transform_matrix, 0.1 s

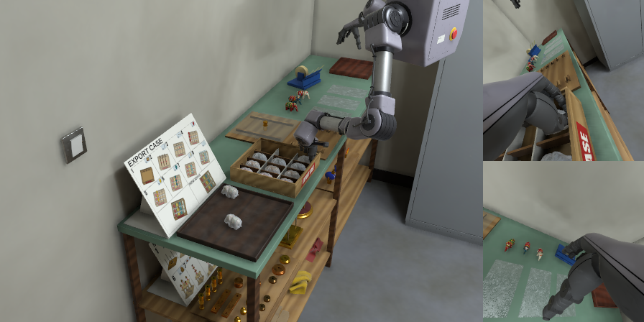R 507 -299 345, 0 0 -100, 100 0 0, 96, tips 15 -12 123, 26 105 124, 5 106 125, -16 106 122, -40 102 103. L 243 280 43, 4 -11 -99, -50 86 -12, 0, tips 16 -39 122, 21 -52 123, 5 -43 71, -11 -40 63, -27 -38 56. Base. Camera -818 1705 1081, 62 -59 -51, -69 -72 0
right matrix: 0.000 1.000 0.000 0.507 1.000 0.000 0.000 -0.299 0.000 0.000 -1.000 0.345; gripper: 0.096; thumb: 0.015 -0.012 0.123; index: 0.026 0.105 0.124; middle: 0.005 0.106 0.125; ring: -0.016 0.106 0.122; little: -0.040 0.102 0.103
left matrix: -0.863 -0.504 0.043 0.243 -0.505 0.856 -0.110 0.280 0.018 -0.116 -0.993 0.043; gripper: 0.000; thumb: 0.016 -0.039 0.122; index: 0.021 -0.052 0.123; middle: 0.005 -0.043 0.071; ring: -0.011 -0.040 0.063; little: -0.027 -0.038 0.056
base: 0.000 0.000 0.000

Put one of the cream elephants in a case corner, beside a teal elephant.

left matrix: -0.867 -0.497 0.036 0.243 -0.498 0.862 -0.097 0.280 0.018 -0.102 -0.995 0.042; thumb: 0.016 -0.037 0.123; index: 0.021 -0.055 0.124; middle: 0.005 -0.044 0.072; little: -0.027 -0.038 0.058
